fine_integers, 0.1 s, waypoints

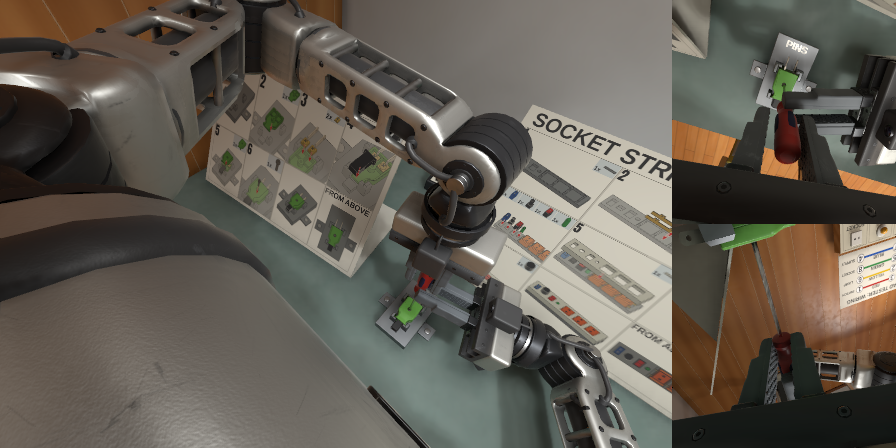R 324 105 913, -33 93 16, -94 -33 -1, 14. L 321 114 944, -1 0 -100, 19 -98 0, 27. Base. Head 46 53. Camera 92 53 1331, 42 43 -80, 72 -70 0
32410,10475,91282,-13134,9233,15353,1398,32063,11391,94383,-31277,-2948,119,2708,0,0,0,7980,9201

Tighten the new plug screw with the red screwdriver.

32412,10476,91225,-13136,9249,15340,0,32106,11287,94395,-28334,-13587,98,2708,-2,1,3,7905,9120
